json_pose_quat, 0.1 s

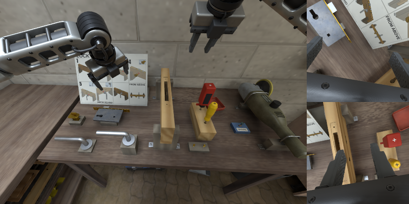R 524 -134 1205, 46 3 -89, 2 -100 -3, 41. L 516 176 1086, 44 13 -89, 65 -73 21, 110. Base. Head 2 44. Camera 122 3 1342, 72 2 -69, 3 -100 0
{"right": {"position": [0.524, -0.134, 1.205], "rotation": [0.016, -0.971, -0.004, -0.237], "gripper": 0.041}, "left": {"position": [0.516, 0.176, 1.086], "rotation": [0.024, 0.900, 0.366, 0.234], "gripper": 0.110}, "base": [0.000, 0.000, 0.000], "head": [0.035, 0.768]}

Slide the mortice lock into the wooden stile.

{"right": {"position": [0.535, -0.100, 1.203], "rotation": [0.010, -0.974, -0.001, -0.225]}, "left": {"position": [0.515, 0.188, 1.058], "rotation": [0.002, 0.876, 0.433, 0.210]}}
